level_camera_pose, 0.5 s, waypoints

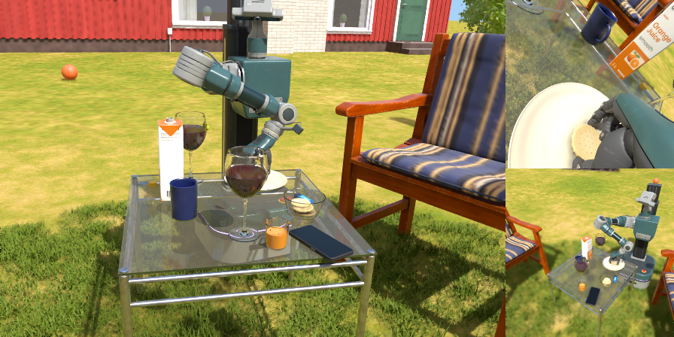R 29 499 1354, 0 100 0, -83 0 -56, 30, tips 15 16 125, 15 79 125, 6 44 72, -10 40 64, -21 39 58. Camera 973, 1 33 95, 100 -3 0
R507625589500600500417500444030t500500500i500500500m500500500r500500500l500500500

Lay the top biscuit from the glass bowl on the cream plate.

R507625588500600500417500444034t500497500i500504500m500500501
